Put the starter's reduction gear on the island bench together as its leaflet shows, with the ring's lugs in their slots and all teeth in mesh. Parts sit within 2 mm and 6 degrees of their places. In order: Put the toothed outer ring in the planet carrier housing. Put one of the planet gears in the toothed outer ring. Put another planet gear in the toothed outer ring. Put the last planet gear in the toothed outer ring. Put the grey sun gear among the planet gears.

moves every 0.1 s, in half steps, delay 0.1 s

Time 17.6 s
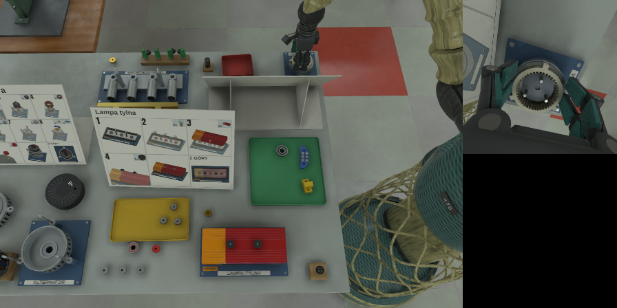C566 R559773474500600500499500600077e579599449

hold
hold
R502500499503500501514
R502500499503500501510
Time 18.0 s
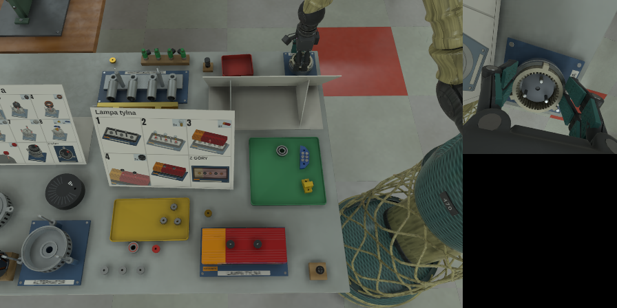C566 R559773474500600500499500600080e579599449

hold
R500500500
hold
hold
hold
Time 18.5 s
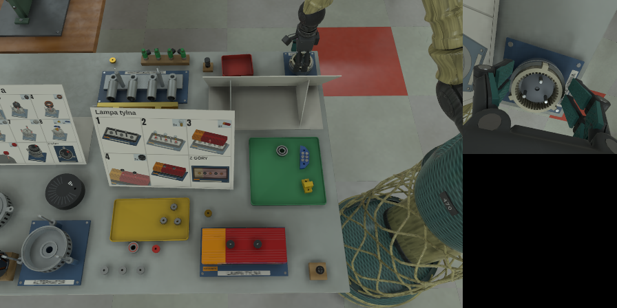C566 R559773474500600500499500600087e579599449

hold
R502472499
R501442497
R495414491
R490402481
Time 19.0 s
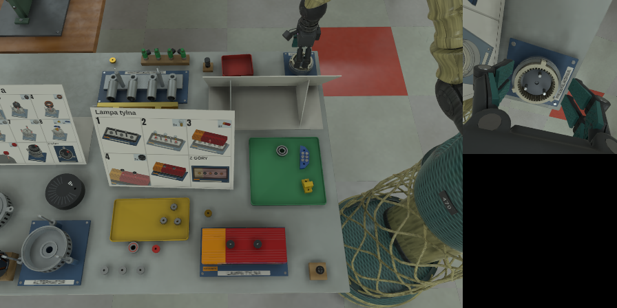C566 R559763474500600500499500600087e583590442

R475402466
R462412450499502498460
R452420444499502498460
R448426444498500501460
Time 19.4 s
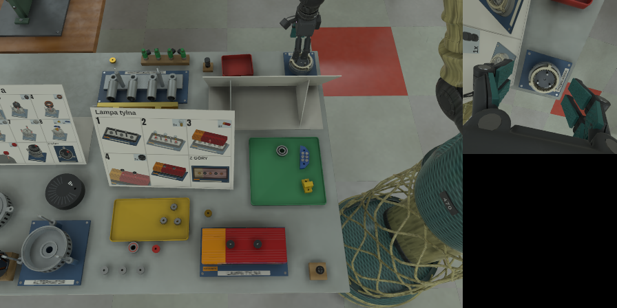C566 R551743464500600501500499600076e587577422

R446430445498500501460e504464414
R445430443498502501480e503468408
R445426439e508472414
R447426435e514474420
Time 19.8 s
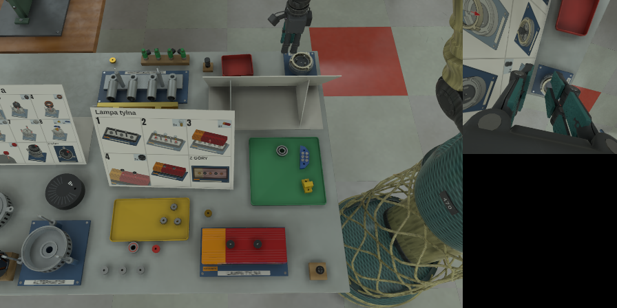C566 R539727452500600501501499600032e589570403

R448428437e514478424
R444436437e513484427
R439444433
R438452426
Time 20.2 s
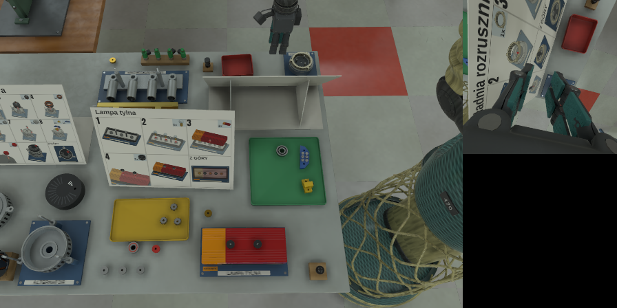C566 R527713438500600501501499600032e591566385

R435462421497502499500
R434472419
R432484419
R431494417
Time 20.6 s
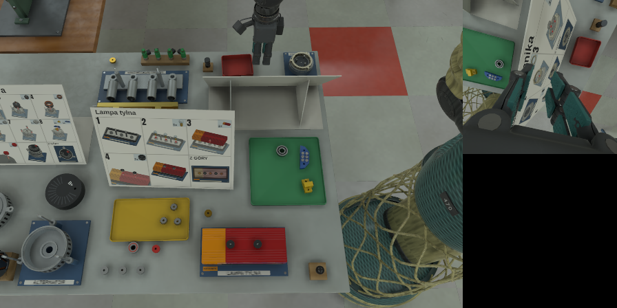C566 R512706420500600500502500600032e588567372

R432498416e470518444
R432498416e470520444
R432500416e471522450
R432502416498502501500e471522454
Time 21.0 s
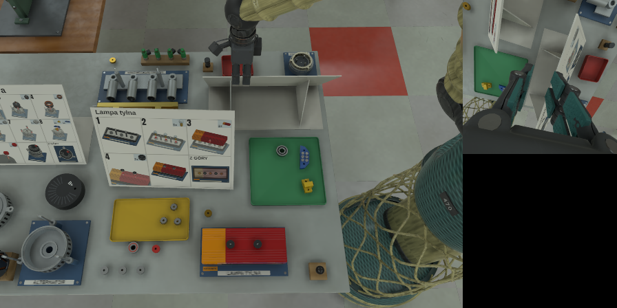C566 R498706401501600500502500600032e581572359

R432500416
R432500416
R432502416
R432506416
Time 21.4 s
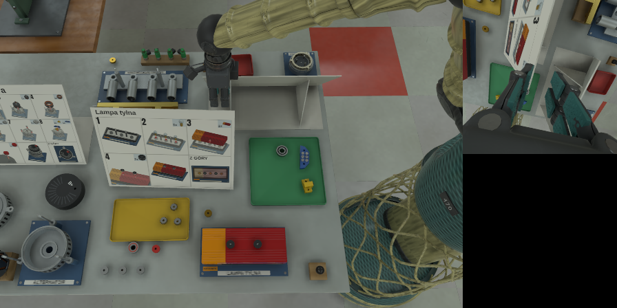C566 R483706383501600500503500600032e574578348

R433516418
R436528418e459544454
R440540421498502501500
R442550425
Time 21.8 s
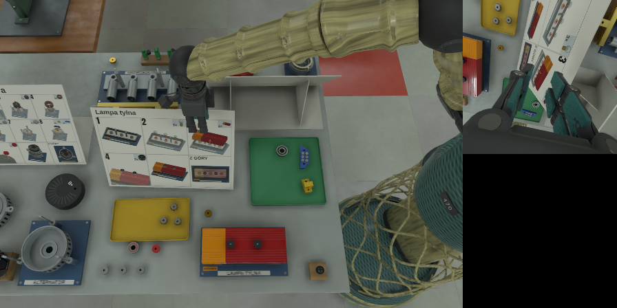C566 R469712365501600500504500600032e566587338

R445558432
R449568434
R453572437
R454576436501502502500
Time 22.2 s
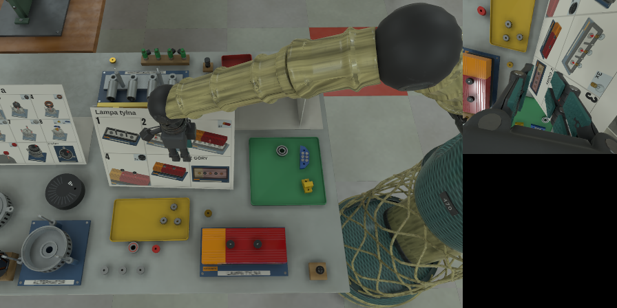C566 R458726350501600500504500600032e555600332

R454576439
R455576440e456570469
R455576440e459572470
R455576438e461576473
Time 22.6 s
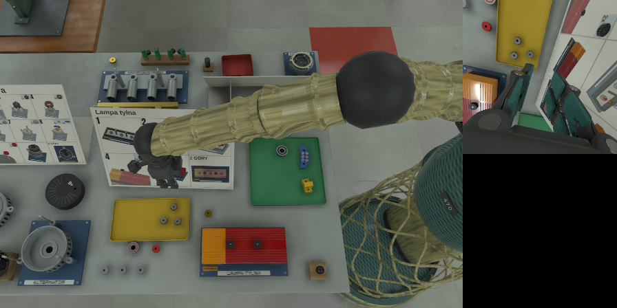C566 R448743336501600501505499600032e546615325

R456578439e461580478
R456580444499502503500e463580481
R459584449e464582483
R467588459e467582488
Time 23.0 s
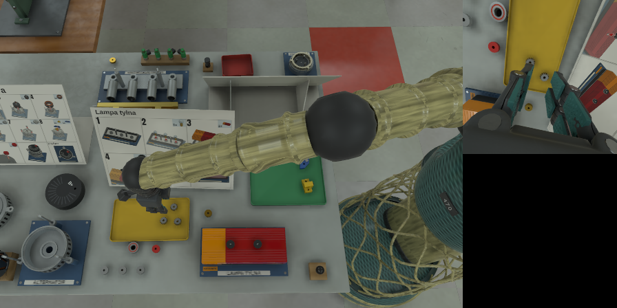C566 R438760323501600500506499600032e537634320

R481582476e474568494
R491566491e481548499
R497534499e488522504
R501510502e496506502
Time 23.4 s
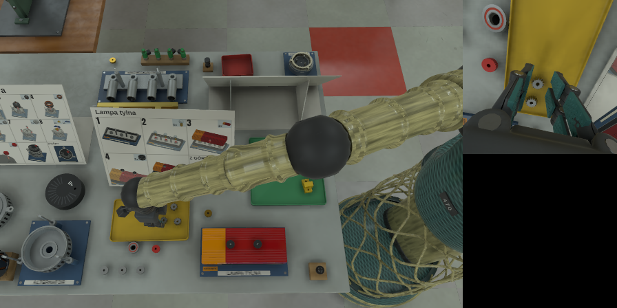C566 R436774320500600500506500600032e533645319

hold
hold
hold
hold
R501500502
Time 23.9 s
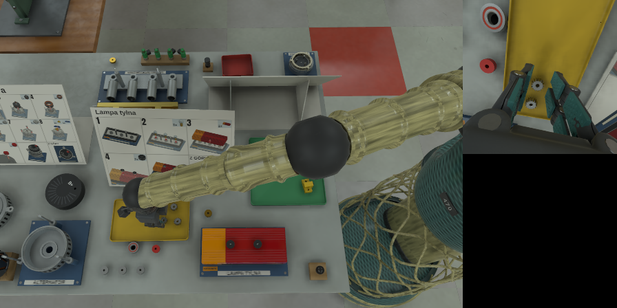C566 R436774320500600500506500600032e533645319

hold
hold
R500510500
R500520500
R500524500
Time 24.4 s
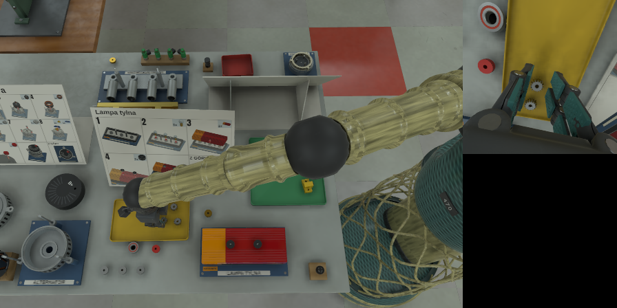C566 R436777320500600500506500600032e533646319

R500518500
R500510500
hold
hold
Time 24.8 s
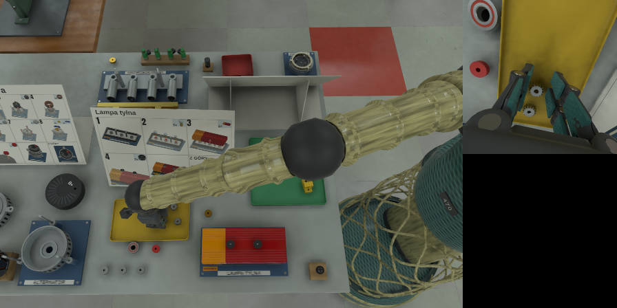C566 R436779320500600500506500600032e532648319

hold
hold
hold
R501498497
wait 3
R500498500499498498489
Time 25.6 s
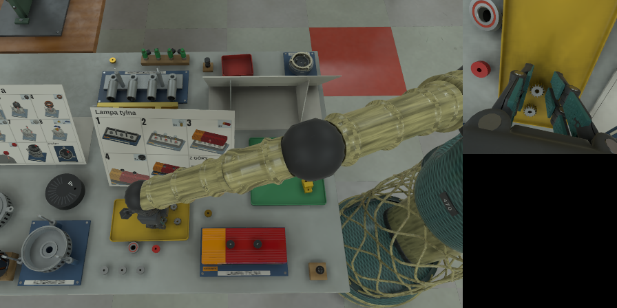C566 R436779320500600500506500600032e532648319

hold
R500500500500500500500
hold
hold
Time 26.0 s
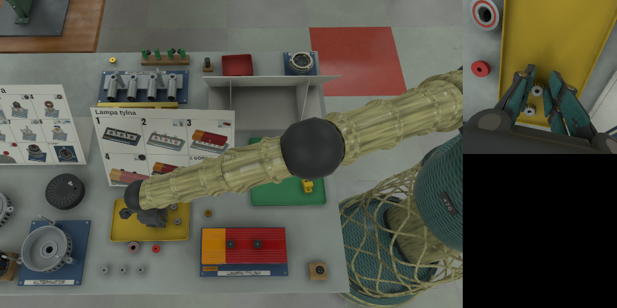C566 R436779320500600500505500600024e532648320

R500500500500500500495
hold
hold
R500468500
R503434501
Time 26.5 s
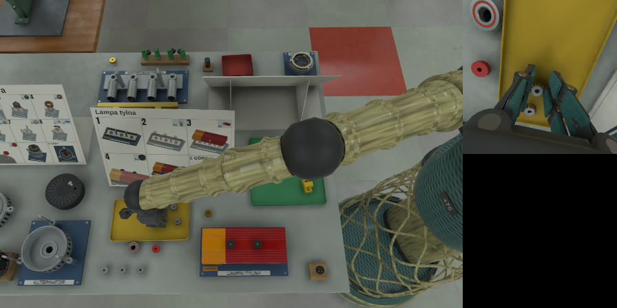C566 R436777320500600500505500600024e532647320

R509406509
R518400522e532426501
R526402540e535420506
R536412555
